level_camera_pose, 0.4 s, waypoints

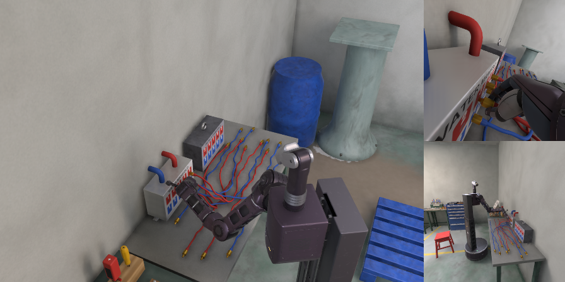R -169 1394 1400, -29 90 33, 48 -17 86, 12, tips 12 27 105, 19 52 105, 5 51 105, -8 36 47, -18 35 43. Base. Camera 1508, -2 62 78, 100 3 0
R458849600471590533548483586012t500500500i500500500m500500500r500500500l500500500 B500500500

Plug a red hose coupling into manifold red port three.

R454849600471590533548484586000t510548463i497471484m498476485l500500501 B500500499
